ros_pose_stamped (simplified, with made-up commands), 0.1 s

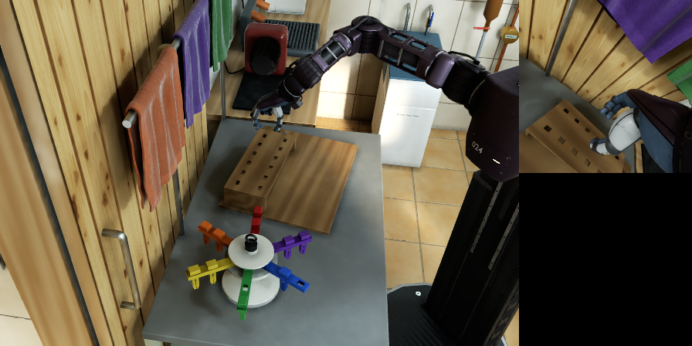R 506 -415 255, 0 -1 -100, 72 -69 0, 42, tips 12 12 104, 20 66 106, 6 66 105, -8 34 56, -18 33 50. Base. Camera 1096 620 1093, -37 -67 -65, -88 47 2
pose: {position: {x: 0.5057, y: -0.4154, z: 0.2549}, orientation: {x: 0.920, y: 0.393, z: -0.003, w: 0.002}}
gripper: {position: 0.0418}
thumb: {thumb_x: 0.0123, thumb_y: 0.0120, thumb_z: 0.1044}
index: {index_x: 0.0204, index_y: 0.0663, index_z: 0.1056}
middle: {middle_x: 0.0056, middle_y: 0.0663, middle_z: 0.1052}
ring: {ring_x: -0.0083, ring_y: 0.0337, ring_z: 0.0556}
little: {little_x: -0.0182, little_y: 0.0326, little_z: 0.0503}
base: {forward: 0.0000, left: 0.0000, turn_left: 0.000}

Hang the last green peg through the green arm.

pose: {position: {x: 0.4992, y: -0.4242, z: 0.2543}, orientation: {x: 0.920, y: 0.392, z: 0.001, w: -0.001}}
gripper: {position: 0.0416}
thumb: {thumb_x: 0.0121, thumb_y: 0.0117, thumb_z: 0.1044}
index: {index_x: 0.0203, index_y: 0.0663, index_z: 0.1056}
middle: {middle_x: 0.0056, middle_y: 0.0670, middle_z: 0.1051}
ring: {ring_x: -0.0084, ring_y: 0.0338, ring_z: 0.0557}
little: {little_x: -0.0180, little_y: 0.0326, little_z: 0.0504}
base: {forward: -0.0230, left: -0.0358, turn_left: -0.050}
